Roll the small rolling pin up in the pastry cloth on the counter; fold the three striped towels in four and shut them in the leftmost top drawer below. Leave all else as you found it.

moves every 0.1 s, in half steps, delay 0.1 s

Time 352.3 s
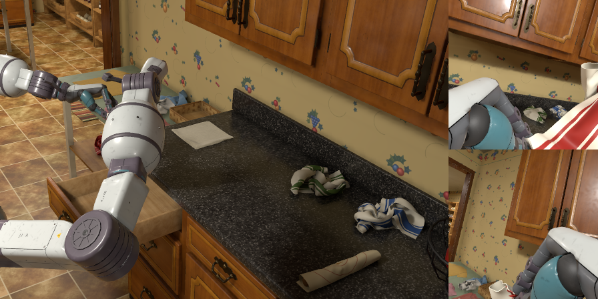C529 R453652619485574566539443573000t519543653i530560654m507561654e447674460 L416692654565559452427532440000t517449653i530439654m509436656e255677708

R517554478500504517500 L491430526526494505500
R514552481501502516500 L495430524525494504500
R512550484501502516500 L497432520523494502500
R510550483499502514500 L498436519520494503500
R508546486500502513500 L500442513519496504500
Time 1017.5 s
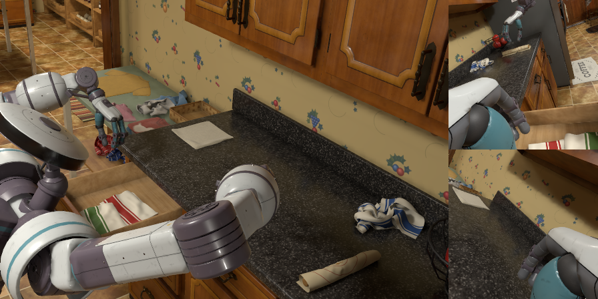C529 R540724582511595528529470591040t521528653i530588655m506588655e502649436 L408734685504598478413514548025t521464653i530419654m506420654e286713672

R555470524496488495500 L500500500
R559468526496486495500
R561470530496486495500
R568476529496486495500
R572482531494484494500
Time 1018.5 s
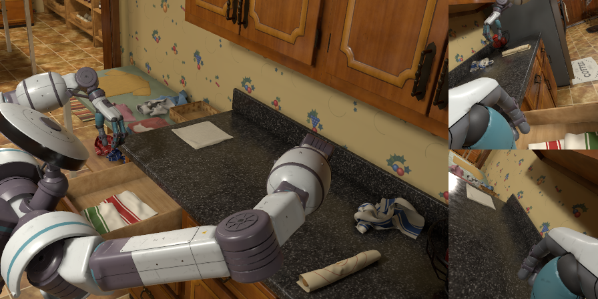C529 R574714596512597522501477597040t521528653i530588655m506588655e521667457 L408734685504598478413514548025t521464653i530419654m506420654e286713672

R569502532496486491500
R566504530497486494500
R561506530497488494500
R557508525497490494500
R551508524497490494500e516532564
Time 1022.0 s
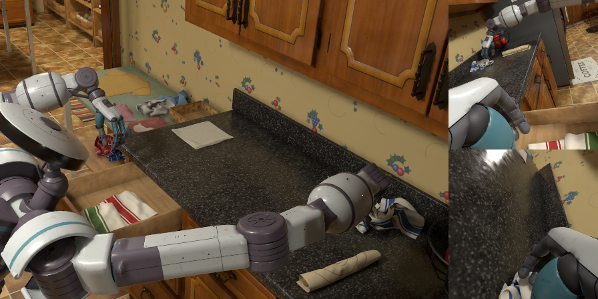C529 R627747598539591512471500596044t521526653i530590655m506590655e533694494 L408734685504598478413514548025t521464653i530419654m506420654e285713672

R503532502500482500500
R505530503
R505526503
R505522503
R503514502
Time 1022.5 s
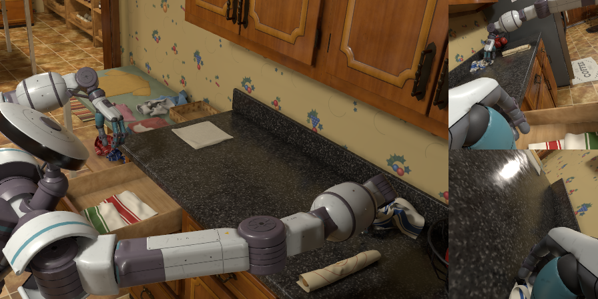C529 R627755599537591517459500591044t521526653i530590655m506590655e534701500 L408734685504598478413514548025t521464653i530419654m506420654e285713672

hold
hold
hold
Rt500502500i500498500m500497499
Rt500505500i500495500m500494499
Ri500495500
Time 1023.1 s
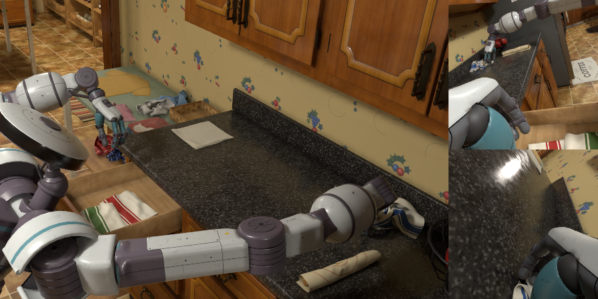C529 R628757600537591517459500591042t521526653i530589655m506589654e534702501 L408734685504598478413514548025t521464653i530419654m506420654e285713672

Rt500504500i500495500m500495500
Rt500504500i500495500m500496500
Ri500495500m500496500
Rt500504500i500494500m500496500
Rt500504500i500494500m500496500
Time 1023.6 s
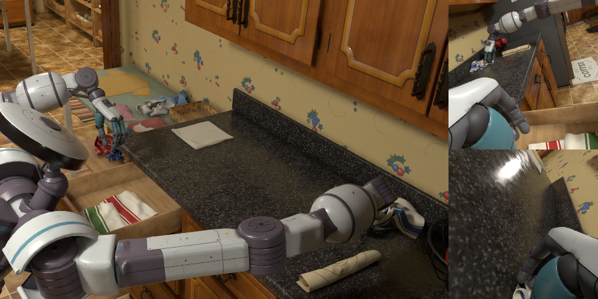C529 R628757600537591517459500591028t521533653i530581655m506581654e534702501 L408734685504598478413514548025t521464653i530419654m506420654e285713672

Rt500504500i500494500m500496500
Rt500504500i500494500m500496500
Rt500504500i500494500m500496500
Rt500504500i500494500m500496500
Rt500504500i500494500m500496500
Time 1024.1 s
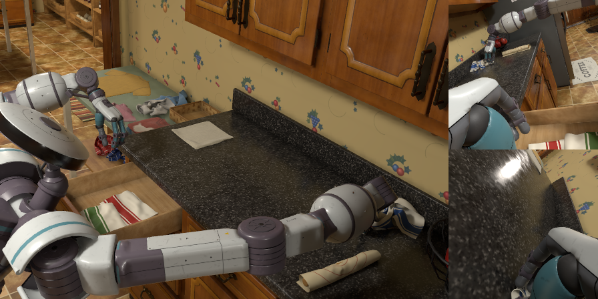C529 R628757600537591517459500591014t522539653i530572655m506575654e534702501 L408734685504598478413514548025t521464653i530419654m506420654e285713672

Rt500504500i500494500m500496500
Rt500505500i500493499m500495500
Rt499505500i500493499m500495500
Rt499505500m500495500
Rt500505500m500495500
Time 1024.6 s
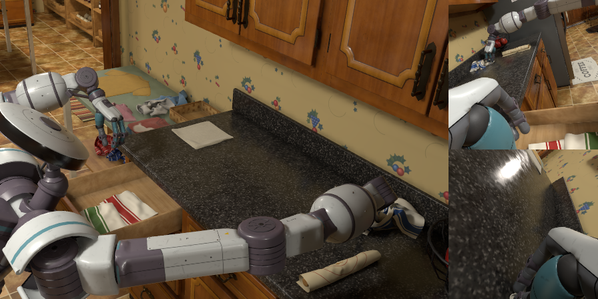C529 R628757600537591517459500591000t521545653i530563655m506568654e534702501 L408734685504598478413514548025t521464653i530419654m506420654e285713672

Rt500505500m500495500
Rt500506500m500495500
Rt500507500m500496500
Rm500499500
Rt502516495i499490496m500496498
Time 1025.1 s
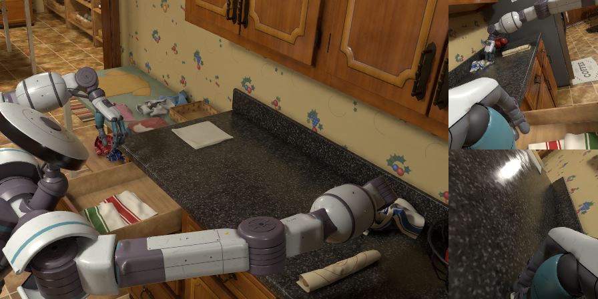C529 R628757600537591517459500591000t521549655i530563655m506562655e534702501 L408734685504598478413514548025t521464653i530419654m506420654e285713672

Rt503528488i499481492m501492495
Rt505536483i498475489m501488494
Rm501490495
hold
Rt505533484
hold
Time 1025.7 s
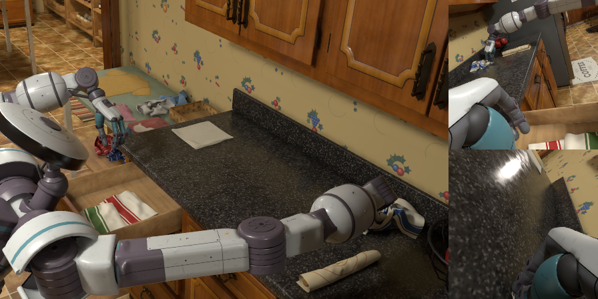C529 R628757600537591517459500591000t520552653i531561654m507559654e534702501 L408734685504598478413514548025t521464653i530419654m506420654e285713672

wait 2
R497484501 L511492504495496504500
R493466501 L526484508489492507500
R490456501 L534480510486490508500
R488458500 L535480508486488508500
R486456501 L533480507488488509500
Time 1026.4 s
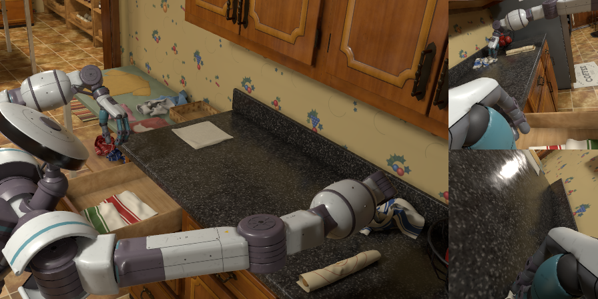C529 R627751600538591517459500591000t520552653i531561654m507559654e533699500 L412731686501596472411513543025t521464653i530419654m506420654e290711675

R484456500 L533480507485488510500
R480460503501502503500t501500500i499500500m499505501 L531480506486488508500
R479460504i499503500 L530482503486488508500
R472464505502504504500 L529482502487488507500
R466462504505504503500 L527480501486490504500e524496514
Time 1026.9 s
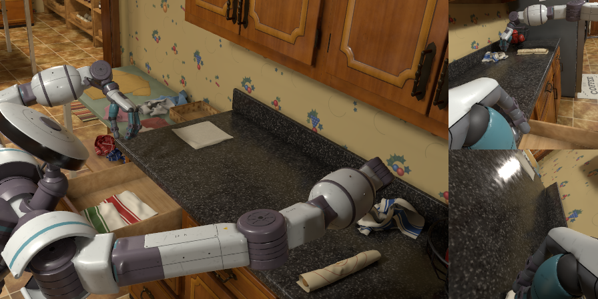C529 R622741600537591517460499592000t521551654i531564655m506562654e533693496 L420726687497592460406510532025t521464653i530419654m506420654e298707679

R458466506505506503500t501507498i499496498m500499499 L528478500486490504500e524498511
R452464507505506503500 L528480500486490504500
R448468510507506504500t501503499i499497499m500500499 L528480500486490504500
R444468510507504504500i500498499m500501500 L529480498485490506500
R439468511506504506500t501502499m500500501 L527482497485488506500
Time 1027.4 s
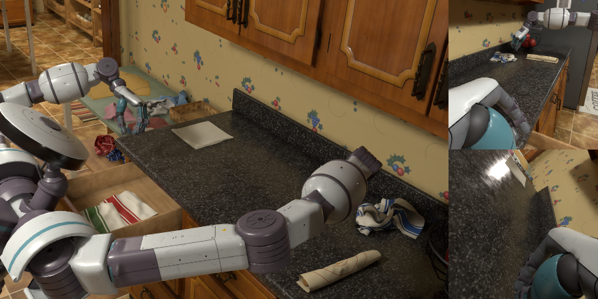C529 R611732602536591519465495593000t520552653i530565655m506564654e532686484 L427720686497586449403510522025t521464653i530419654m506420654e304705682

R436466512506506506500m500499500 L527482497485488506500
R436466512506506506500e487466465 L525484496485488506500
R436464512507506504500 L525486496484490505500
R440460509507506504500 L524488495484490505500
R442458509507506504500 L524490495486488504500
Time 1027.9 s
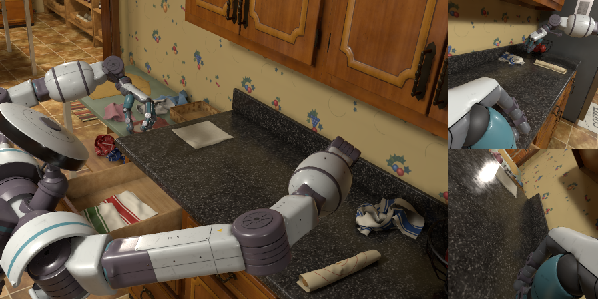C529 R595723605534592522470488595000t520551653i530565655m506564654e529679475 L434715685498578437401507511025t521464653i530419654m506420654e309704684

R443456507506506506500 L525492493487490502500
R442452509507508504500 L522492494487490502500
R444450510507508504500 L522494494488492500500
R445450508509508505500 L520494493488492500500
R445448508509506505500 L520496493488492500500
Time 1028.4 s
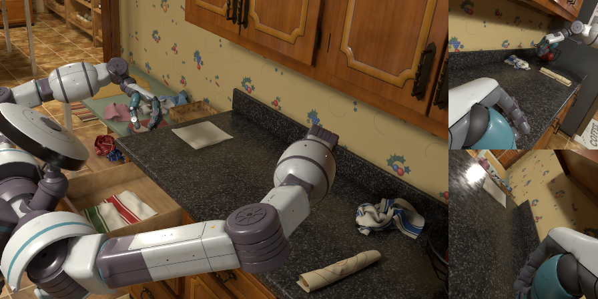C529 R580711608532591525477482596000t520551653i530565655m506564654e525670468 L441713683502570428400505502025t521464653i530419654m506420654e311703684

R446448506507506504500 L520498493488490500500
R448446507507508504500 L520498493488490500500
R449448508507508504500 L517498494488492500500
R466468504505504503500 L512498495
R487488502 L505498498497498501500
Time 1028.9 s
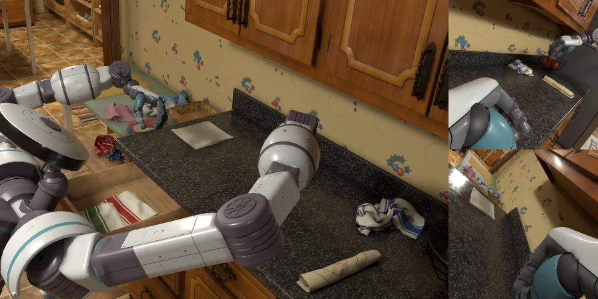C529 R566698610531591529485475596000t520551653i530565655m506564654e520661463 L446711681507562422400504494025t521464653i530419654m506420654e312703685

hold
hold
hold
L498500499
R498498499
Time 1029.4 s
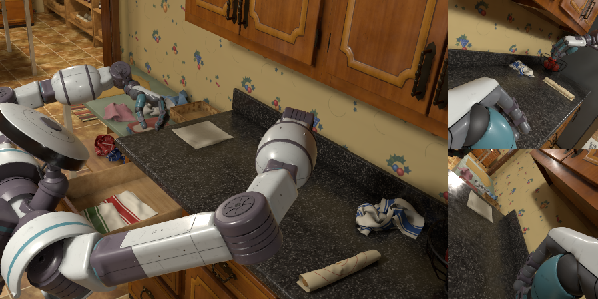C529 R565696610530591530485474595000t520551653i530565655m506564654e520661462 L447711681507561421400503493025t521464653i530419654m506420654e313703685

hold
hold
hold
hold
R479476504504504500500 L506498497496496500500
R458454506506506501500 L515498494491494500500
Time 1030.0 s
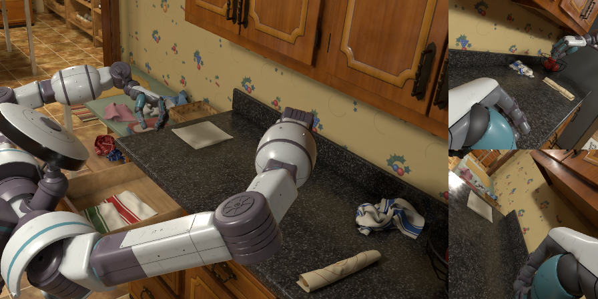C529 R565696610530591530485474595000t520551653i530565655m506564654e520661462 L446711681508561421400504493025t521464653i530419654m506420654e313703685

R446440506508508502500i500498500 L517498491488492500500
R446442506507508504500t501502499 L517498491488492500500
R450444506507508504500 L519498490488490500500
R452444507507508504500 L520498489487492502500
R453444506507508504500 L518498489487492502500
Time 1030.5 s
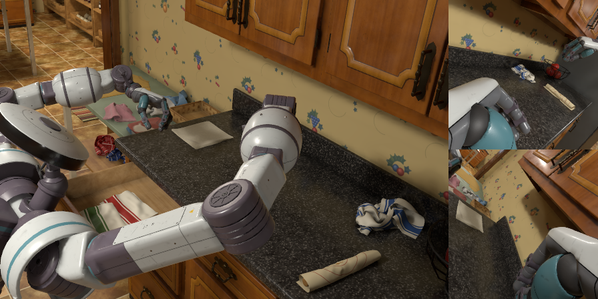C529 R553683612530589533492468594000t520551653i530565655m506564654e513651460 L451710679513554417401502486025t521464653i530419654m506420654e313704685

R453444506508508502500t501503499i500498499 L518498489490492501500
R456444505508506502500 L518498489491492500500
R458446506508506502500 L519496488492492498500
R459446507506506501500 L519498488492492498500
R459448507506506501500 L516498488492492498500
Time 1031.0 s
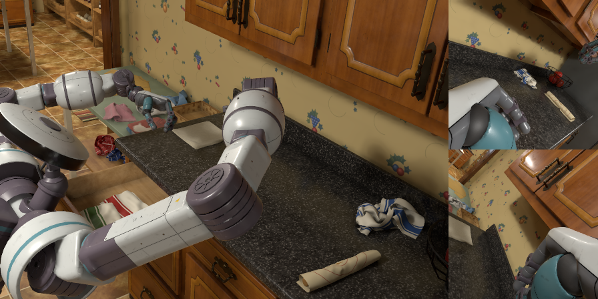C529 R541668613530588537499461592000t520551653i531565655m506564654e506641458 L456709675518546413402500480025t521464653i530419654m506420654e313704685

R460446505506504501500 L516498488492492498500
R461448503506504501500 L517498487492494498500
R463448504506506501500 L517498487492494498500
R466450504506506501500 L517498487493494496500
R468452505506506501500 L514498487493494496500
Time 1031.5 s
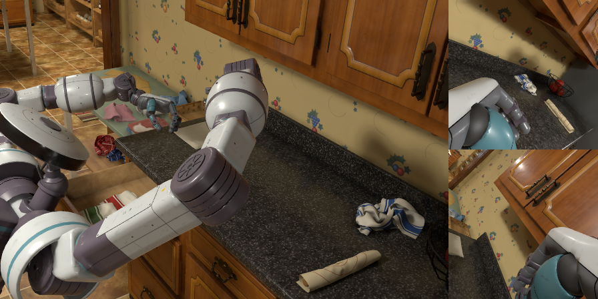C529 R531655615531586540504456590000t520551653i531565655m506564654e498633458 L461708672524539411403500474025t521464653i530419654m506420654e313704685

R468452505506504501500 L514500487494494499500
R470452504506504501500 L516500488494494499500
R473456503506504501500e482482499 L514498487494494499500e500510500
R473458503506504501500e493492501 L514498487494494499500
R475460504504504500500e492492502 L513500489495494497500
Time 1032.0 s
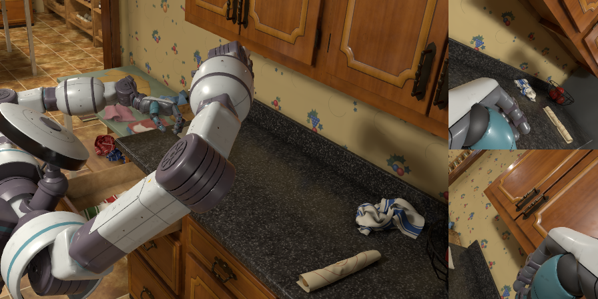C529 R523642616532584544509451587000t520551653i531565655m506564654e492627457 L465708669529534410405500469025t521464653i530419654m506420654e314705685

R477460503504504500500 L513500489495494497500
R477460503504504500500 L511500488494496499500
R476462502504504500500e492492502 L510498487494496499500
R478466502504504500500e507504504 L510500490497496498500
R490480501e510506503 L507500495498496499500
